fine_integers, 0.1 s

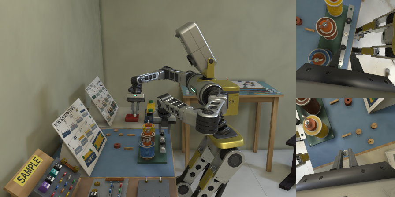R 420 -242 123, 13 40 -91, 96 -29 1, 17. L 299 133 143, -6 -43 -90, -99 16 0, 31. Base. Camera 555 1540 733, -12 -95 -28, -99 13 -2
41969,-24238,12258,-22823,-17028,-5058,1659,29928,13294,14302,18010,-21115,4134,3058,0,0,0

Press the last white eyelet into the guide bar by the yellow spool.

38755,-20452,13455,-22089,-17684,-4886,855,29932,13292,14299,18010,-21130,4157,3058,18,17,3
